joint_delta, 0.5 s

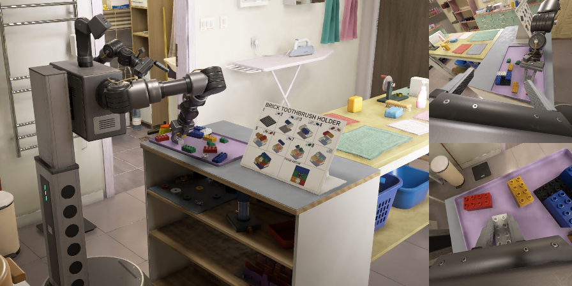R joints 99 21 -124 109 -22 0 -93, 481 -11 27, 3 59 -81, 100 -4 0, 30. L joints 68 54 -36 132 -64 -4 -101, 506 167 291, 49 -75 -44, -85 -32 -42, 110. Torso joints 717. Base. Camera -842 -2090 870, 56 75 -33, 80 -60 0

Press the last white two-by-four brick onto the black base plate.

R558476533544442377759470 L500500500498500502499500 T499 B500500500
